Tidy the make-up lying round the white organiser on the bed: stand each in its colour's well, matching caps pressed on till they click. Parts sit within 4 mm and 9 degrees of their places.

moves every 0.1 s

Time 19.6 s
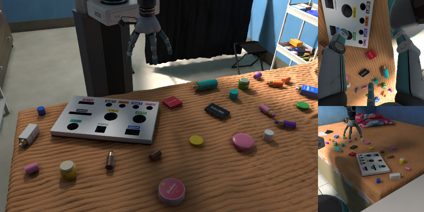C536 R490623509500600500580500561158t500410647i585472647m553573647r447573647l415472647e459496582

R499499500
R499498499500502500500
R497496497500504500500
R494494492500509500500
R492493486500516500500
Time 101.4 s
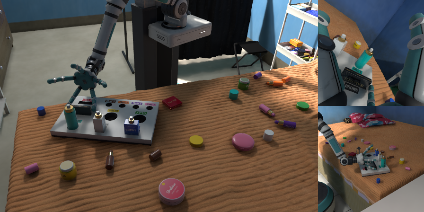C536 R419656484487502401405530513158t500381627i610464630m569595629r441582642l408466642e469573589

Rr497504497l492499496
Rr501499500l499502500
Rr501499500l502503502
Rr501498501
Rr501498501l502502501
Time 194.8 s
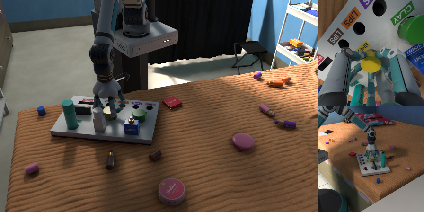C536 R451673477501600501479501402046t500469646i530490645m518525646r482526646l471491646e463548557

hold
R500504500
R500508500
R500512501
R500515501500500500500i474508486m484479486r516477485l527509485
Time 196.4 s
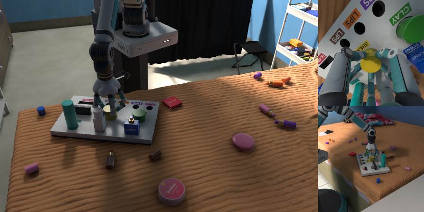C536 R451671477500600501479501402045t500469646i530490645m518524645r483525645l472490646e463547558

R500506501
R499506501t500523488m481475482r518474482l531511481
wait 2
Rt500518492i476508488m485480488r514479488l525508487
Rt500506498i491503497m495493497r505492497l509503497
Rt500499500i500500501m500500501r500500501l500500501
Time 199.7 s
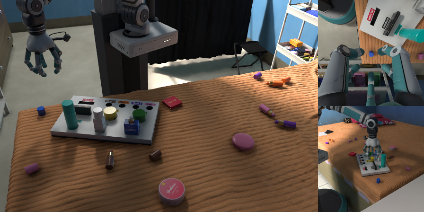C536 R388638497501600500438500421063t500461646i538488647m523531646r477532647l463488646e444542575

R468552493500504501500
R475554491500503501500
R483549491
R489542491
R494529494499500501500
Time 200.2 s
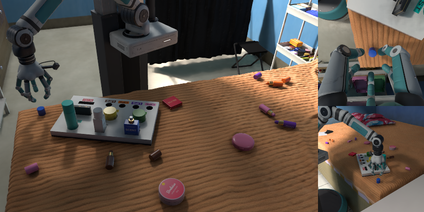C536 R375665493500600501434501425063t500461646i538488647m523531646r477532647l463488646e431555563

R497518496
R500507498
R501502500
hold
hold
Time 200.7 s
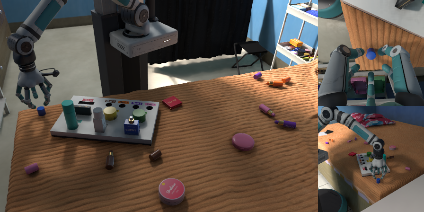C536 R374670491500600500434500425063t500461646i538488647m523531646r477532647l463488646e430558561

R501503501500501500500
R501508501500502500500
R502515500500504500500
R502520500500505500500
R502519501
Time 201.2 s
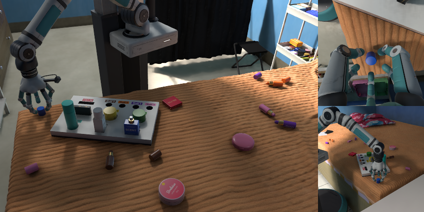C536 R374678491500600500430500429063t500461646i538488647m523531646r477532647l463488646e429560559

R501515501
R501511501
R500507500
R500503500
hold
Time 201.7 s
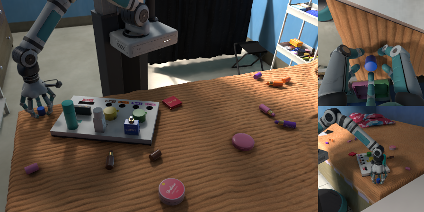C536 R374683491500600500430500429063t500461646i538488647m523531646r477532647l463488646e427563557

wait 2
Rt500503500i497501500m498497500r502497500l502501500
Rt500506500i494502500m496495500r504494500l506502500
Rt500510500i491503500m494492500r506492500l509503500
Rt500511500i489504500m493491500r506491500l510504500
Rt500511500i489504500m493490500r507490500l510504500
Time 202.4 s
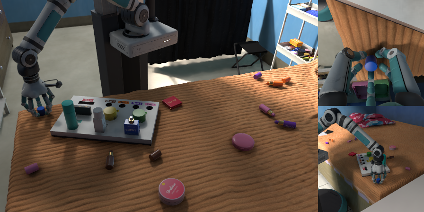C536 R374683491500600500430500429042t500472646i528491647m517523647r483524647l471491646e427563557

Rt500511500i488504500m493491500r507490500l511504500
Rt500505500i495502500m497496500r503496500l509503500
Rt500505500i495502500m497496500r503496500l505501500
Rt500505497i493502496m495493496r505493496l506502497
Rt500516492i479507488m486481487r514481487l519506489
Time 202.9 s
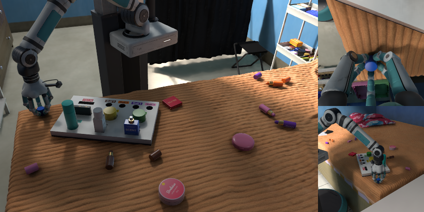C536 R374682491500600500430500429027t500479647i520494647m513517647r487517647l480494646e427563557

R500497501t500523486i469510478m480473477r520473477l529509479
R500491501t500520488i473508482m482476481r518476481l526508483
R501483500i475508484m483478482r517478482l524508484
R501476500t500518489i476507484m484479483r517479483l523507485
R500475500t500518490i476507485
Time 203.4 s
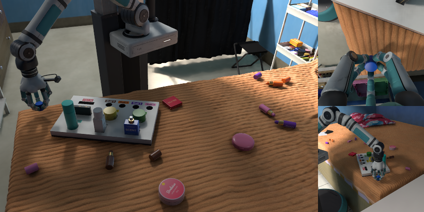C536 R374675491500600500430500429025t500480646i519494646m512516646r488516646l481494646e429560559

R500479501
R500486501
hold
R501498500
hold
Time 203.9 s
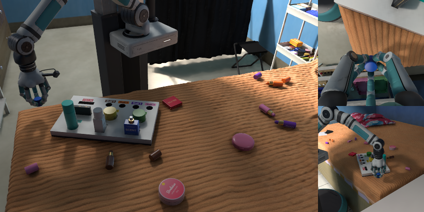C536 R374670491500600500430500429025t500480646i519494646m512516646r488516646l481494646e430558561

hold
R500499501
R500498501
R500493500
R500485498i477507486m484480484r517480484l522507486
R503474495500499500500
R508463493500498500500
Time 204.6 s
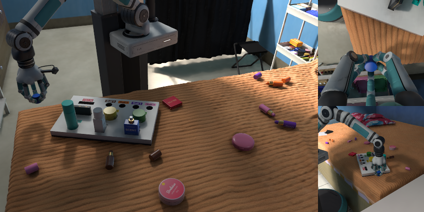C536 R375664490500600500430500428025t500480646i519494646m512516646r488517646l481494646e432556562

R517455489500496500500
R526451485500495500500
R535453482500493500500
R541458482500491499500
R546464483500490499500
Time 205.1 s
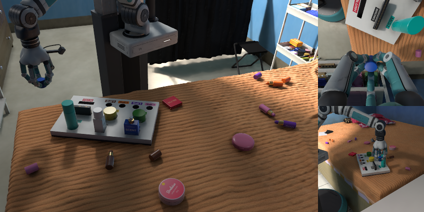C536 R390639482500600500439500421025t500480646i519494646m512516646r488517646l481494646e442548565

R550469483500490500500
R553474484500490500500
R555478485500489499500
R557482487500488499500
R559486488500488500500i477506486m483480484l522506486
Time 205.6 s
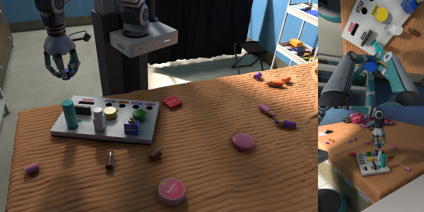C536 R419626473500600500457500410025t500480646i519494646m512516646r488517646l481494646e454543566

R560491488500488500500
R560496489500488499500
R559502489500488499500
R558507489500488499500
R556516487500488499500
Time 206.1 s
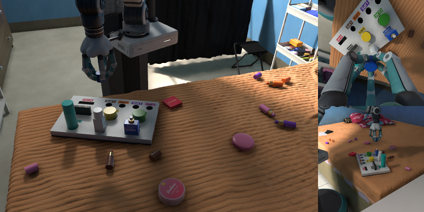C536 R452626466500600500479500402025t500480646i519494646m512516646r488517646l481494646e465543565

R553525486499489499500
R544534483499491499500
R535540482500493500500
R523541483500496500500
R512537486499498499500
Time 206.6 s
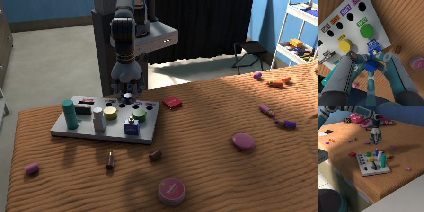C536 R474645456500600501494501400025t500480646i519494646m512516646r488517646l481494646e472551553

R505526491499499499500
R501515495
R500506498
hold
hold
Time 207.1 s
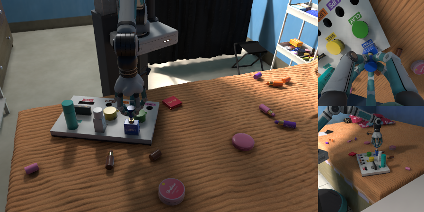C536 R476653453501600500495500400025t500480646i519494646m512516646r488517646l481494646e473555549

hold
R498503501
R498507500
R499509500
R500509501
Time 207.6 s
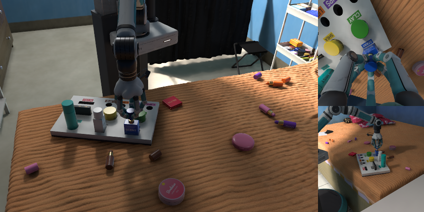C536 R475657453501600500495500400025t500480646i519494646m512516646r488517646l481494646e473556548

R500510501
R499510501
R499510501
R500507501
R500503501
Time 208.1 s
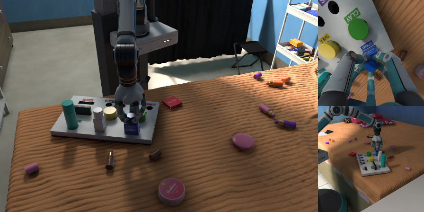C536 R475662453501600500495500400025t500480646i519494646m512516646r488517646l481494646e473558546

R500500501i478507487m482481484r518480484l522505486
hold
hold
hold
R500504501
R500508501
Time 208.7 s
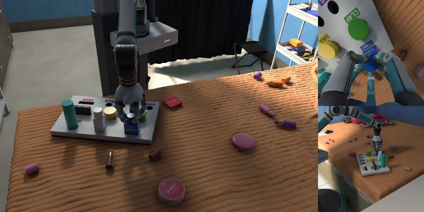C536 R475662453501600500495500400025t500480646i519494646m512517646r488516646l481494645e473558546

R500511501
R500514501
R500514501500500500500i475507484m485478484r516479484l523508486
R500513501t500518489i475508483m484478483r516478483l523508485
R500507501
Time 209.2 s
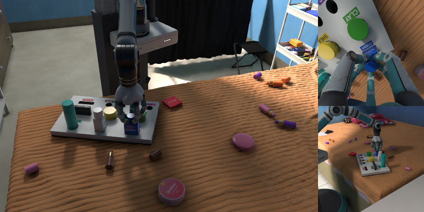C536 R475663453501600499495499400025t500480646i519494646m512516646r487516646l481494645e473558546

R500500501t500519489i474508483m483477482r517478482l524508484
R500494501t500521488i472508481m482476480r519476480l526509482
R500488501t500522487i471509480m482475479r519475479l528509481
R499488501
R499494501l527509481
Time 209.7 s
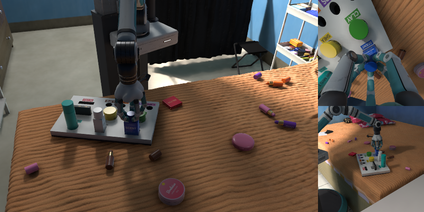C536 R475660453501600500495500400024t500480646i519494646m512516646r487516646l481494645e473557547

Rt500521487
hold
hold
R500501501
R500504501
R500506501
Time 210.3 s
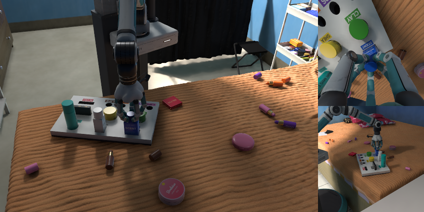C536 R475661453501600500495500400024t500480646i519494646m512516646r487516646l481494645e473557547

R500505501
R500502501
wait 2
Rt500511494i484505491m490487491r510487491l515505492
Rt500500501i499500500m500499500r500499500l501500500
Rt500499500i501500500m500501500r500501500l499500500
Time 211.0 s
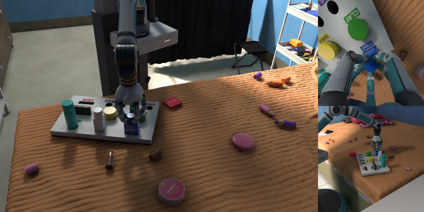C536 R475662453501600500495500400026t500479646i519494646m512517646r487516646l480494646e473558546

hold
Rt500500499i500500499m500500499r500500499l500500499
Rt500499499i500500499m500500499r500500499l500500499
Rt500495499i504499499m503504499r497504499l496499499
Rt500493500i507498500m504506500r496506500l493498500
Rt500495500l493498501
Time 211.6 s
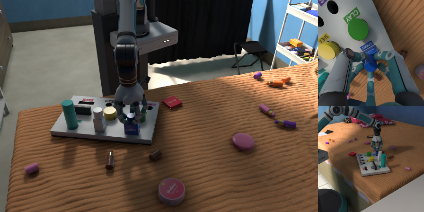C536 R475662453501600500495500400039t500472646i525492646m516522646r483521646l475492645e473558546

Rt500498501i504498501m502503501r499503501l497499502
R500496501i501499501
R500491501
R499483500
R499475500
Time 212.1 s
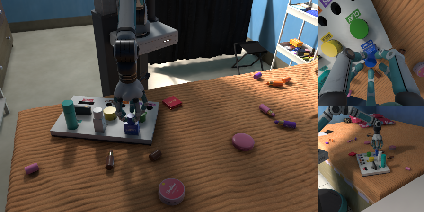C536 R475657453501600499495500400042t500471647i527491647m517524647r483523647l473491647e473557547

R497472496500499500500
R492474488500497500500
R484486479500495500500
R476503471500492501500
R472519469500491501500
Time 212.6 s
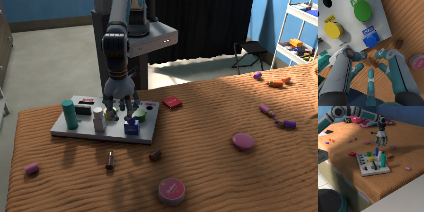C536 R467651442500600500505500400042t500471647i527491647m517524647r483523647l473491647e470562543

R471532471500492500500
R475536478500493500500
R482535486500495500500
R489528493499497500500
R495519498499498500500
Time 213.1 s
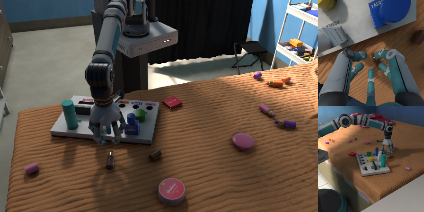C536 R457669433500600501515501401042t500471647i527491647m517524647r483523647l473491647e465581531

R499509500
hold
hold
hold
Rt500512502i510497500m506508500r494508500l490497500
Rt500519496i513496502l482494504
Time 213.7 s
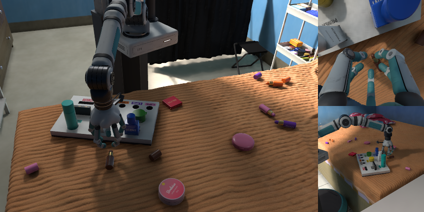C536 R457671433500600500515500401042t500473647i529491647m518525647r482524647l472491647e464582531

Rt500527486i513496502m506508500r494509500l482494504
Rt500530477i514495502l482494503
Rt500526478i513496500l482494501
Rt500520482i512496499m501501500l481494500
Rt500516484i512496499l481494499
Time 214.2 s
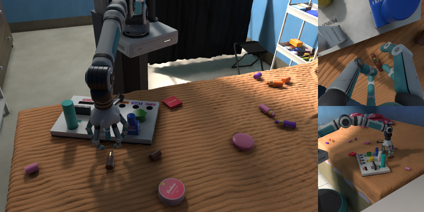C536 R457671433500600500515500401048t500515622i549484648m524532647r476533647l444482651e465582531

Rt500514480i512496498l481494497
Rt500509482i510497499l481494496
Rt500505489i507498499l482494495
Rt500501495l482494494
Rl482494493
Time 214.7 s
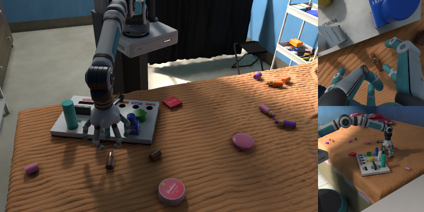C536 R457671433500600500515500401057t500528601i561480647m524533647r476533647l416473646e465582531

Rl494498499
Rl485495491
Rl485495490
hold
Rl488496491
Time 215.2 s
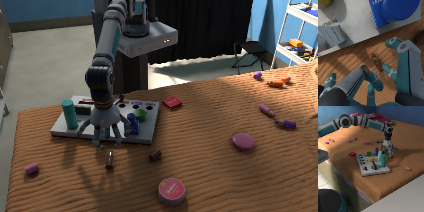C536 R457671433500600500515500401057t500528600i562480647m524533647r476533647l395466635e465582531

hold
hold
hold
hold
hold
R500495498500501501500
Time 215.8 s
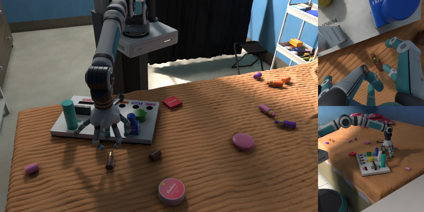C536 R456671433500600500515500401057t500528600i562480647m524533647r476533647l388464630e465582531

R501492494500503501500
R503494488499505500500
R503497485499506500500
R503502488500506500500
R502506494500504500500
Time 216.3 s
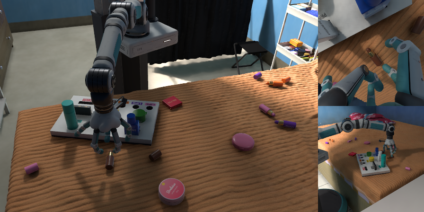C536 R458670426500600500506500400057t500528600i562480647m524533647r476533647l388464630e465592527

R501504498
hold
hold
hold
Rt500491520i506498501m502504500r497503500
Rt500481532i518494497
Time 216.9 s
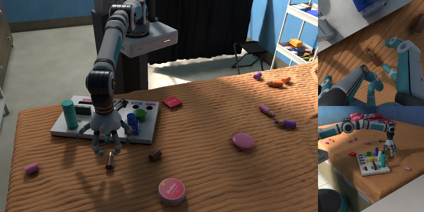C536 R458671426500600500505500400057t500527604i563480647m524533647r476534647l388464630e465594527

Rt500485521i518494496m502503500
Rt500488507i518494496
Rt500487507i518494494
Rt500486508i517494493
Rt500483511i516495492
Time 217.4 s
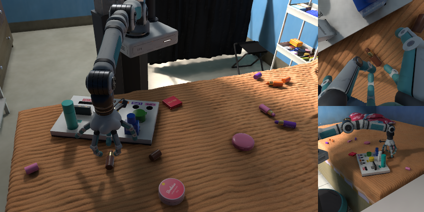C536 R458671426500600500505500400048t500506629i588472642m526536647r473536647l388464630e465594527

Rt500476514i512496494
Rt500474514i509497496
Rt500474510i507498497
Rt500477505i506498497
Rt500479502i506498496
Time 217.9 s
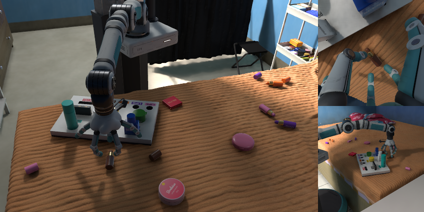C536 R458671426500600500505500400065t500468648i605466634m526536647r473536647l388464630e465594527

Rt500491499i505498497
Rt500479499i505498497
Rt500478499i503499498
Rt500480499
hold
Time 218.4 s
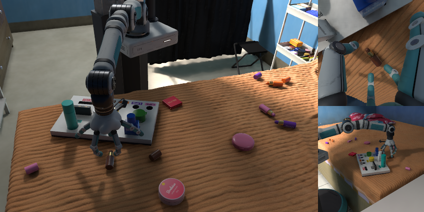C536 R458671426500600500505500400083t500441648i612464630m526536647r473536647l388464630e465594527

hold
hold
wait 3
R500503501
R500508501
R499515502
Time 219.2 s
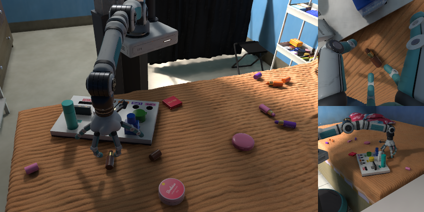C536 R458673426500600500505500400087t500435647i612464629m526536647r473536647l388464630e465595526

R499520502
R500519501
R501515501
R500510501
R500507501
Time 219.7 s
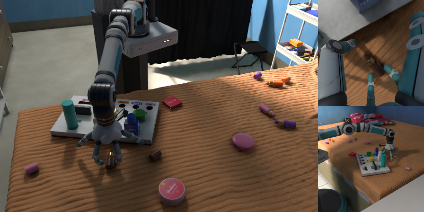C536 R458682426500600500505500400087t500435647i612464629m526536647r473536647l388464630e465599525

R500503501
hold
hold
hold
hold
R500494501
